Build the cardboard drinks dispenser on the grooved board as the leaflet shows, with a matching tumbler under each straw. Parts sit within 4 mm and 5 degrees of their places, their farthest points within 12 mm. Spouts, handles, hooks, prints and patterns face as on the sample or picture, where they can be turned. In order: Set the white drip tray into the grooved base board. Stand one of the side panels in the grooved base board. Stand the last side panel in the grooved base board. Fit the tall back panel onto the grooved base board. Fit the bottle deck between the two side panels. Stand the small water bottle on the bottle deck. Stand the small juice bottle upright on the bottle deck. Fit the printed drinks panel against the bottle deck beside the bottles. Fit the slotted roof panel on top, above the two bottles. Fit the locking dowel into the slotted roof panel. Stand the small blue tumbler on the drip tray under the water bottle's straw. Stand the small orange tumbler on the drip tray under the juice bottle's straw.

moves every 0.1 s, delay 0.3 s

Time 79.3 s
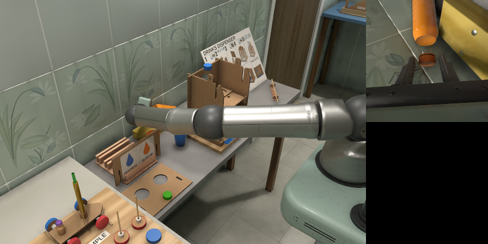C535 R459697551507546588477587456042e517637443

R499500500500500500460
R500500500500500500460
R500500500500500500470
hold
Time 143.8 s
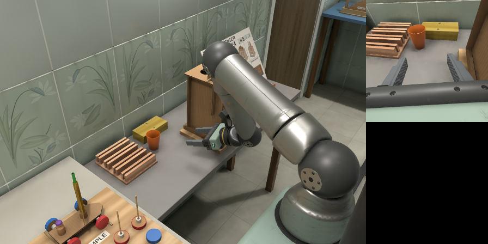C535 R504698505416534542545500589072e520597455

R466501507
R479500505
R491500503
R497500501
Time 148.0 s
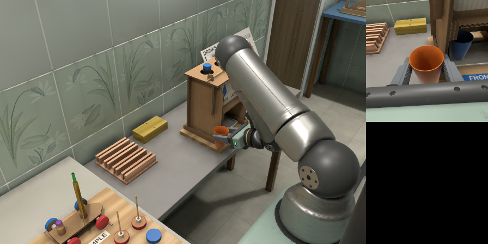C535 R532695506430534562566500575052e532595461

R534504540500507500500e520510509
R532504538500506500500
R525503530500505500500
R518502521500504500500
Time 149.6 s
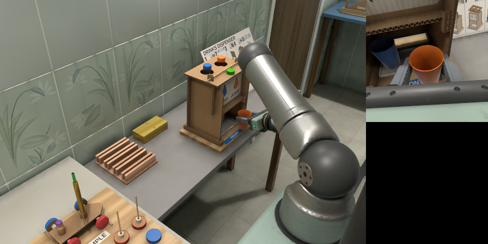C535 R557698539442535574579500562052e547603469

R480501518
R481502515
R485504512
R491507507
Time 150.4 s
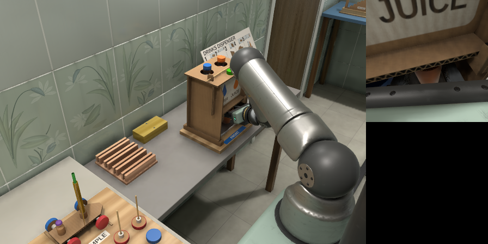C535 R540701553442535574579500562052e542607468

hold
hold
hold
hold
R499501500500500500507
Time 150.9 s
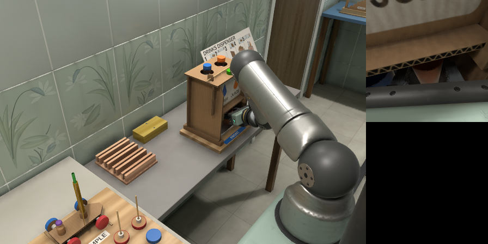C535 R540703553442535574579500562052e542608468

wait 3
R501499499
R507496492e498496499
R513492485e499493499
R516491481
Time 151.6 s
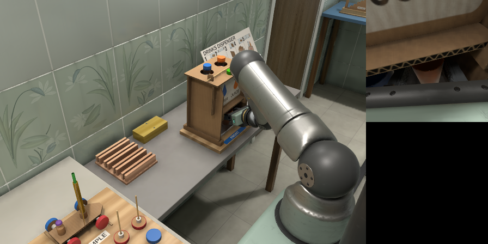C535 R540703553442535574579500562059e542608468

R519492479
R524495476
R527498475e512497503
R529500475e511500503
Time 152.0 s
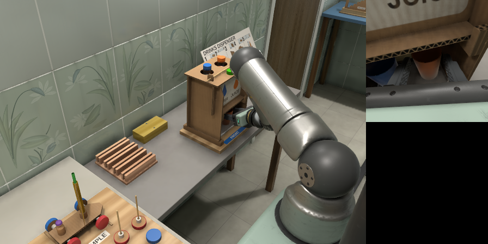C535 R544700547442535574579500562059e542605468

R529500476e511502503
R524500480
R517500486
R509500493
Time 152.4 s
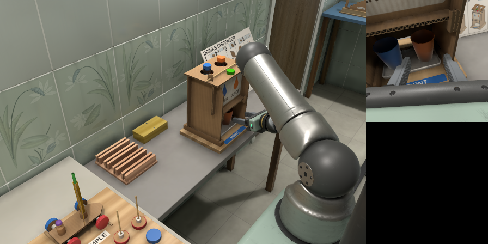C535 R556699537442535574579500561059e546603468

hold
hold
hold
hold
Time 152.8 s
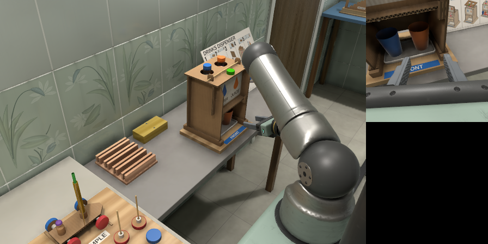C535 R564699530442535574579500562059e550603469

hold
hold
hold
hold
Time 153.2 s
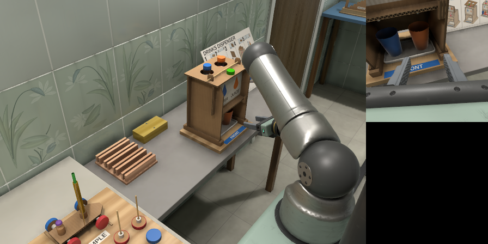C535 R564699530442535574579500562059e550603469

hold
hold
hold
hold
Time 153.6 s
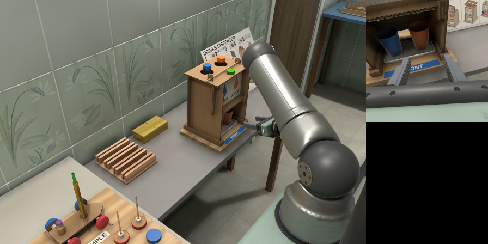C535 R564699530442535574579500562059e550603469

done
